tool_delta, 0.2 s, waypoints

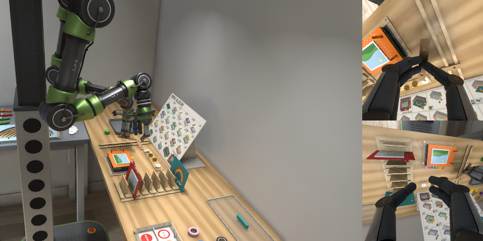R -103 594 1193, -9 97 23, -53 -24 81, 25, tips 0 -22 146, 12 20 147, -12 20 147. L -197 739 1466, 2 99 -12, 18 12 98, 2, tips 0 10 144, 12 -10 146, -12 -10 146. Base. Camera 1629, 5 39 92, 99 -12 0

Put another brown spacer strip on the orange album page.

R500500500500500501501t500500500i500500500m500500500 L496482498504498477498t500493497i500505498m500506498 B500500500
